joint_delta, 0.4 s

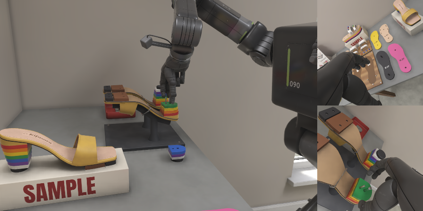R joints 135 28 -126 113 108 -101 166, 407 -219 149, 0 0 -100, -12 -99 0, 59, tips 15 10 124, 24 84 125, 6 83 126, -10 40 66, -21 39 60. L joints 120 71 -58 133 100 -107 63, 326 265 315, 0 0 -100, -100 0 0, 96, tips 15 12 123, 21 -106 124, 4 -106 125, -13 -107 122, -28 -104 102. Torso joints 215. Base. Camera 708 534 343, -32 -91 -27, -94 33 1

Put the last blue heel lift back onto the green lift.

R541488543508487488393499t500501500i500499500m500499500r500500500l500500500 L497502498502498503499500 T501 B500500500
